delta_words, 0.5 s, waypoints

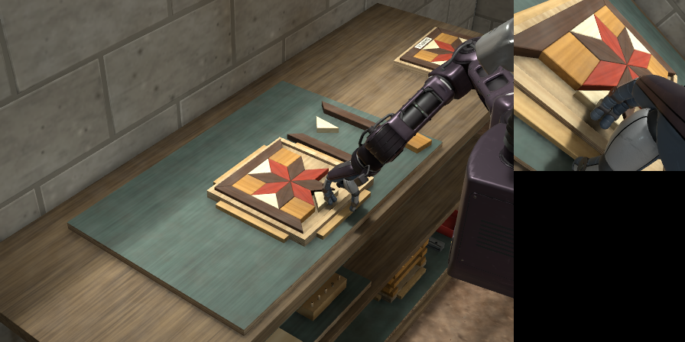R 173 1052 1300, 7 100 -5, -78 8 62, 39, tips 13 13 104, 20 65 105, 5 64 105, -8 34 55, -18 33 49. Base. Camera 1924, -1 60 80, 100 1 0

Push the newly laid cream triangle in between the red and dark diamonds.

R left 11 down 1 away 8 tipaway 0 open 1t500500500i500500500m500503501r500500500l500500500 B500500500
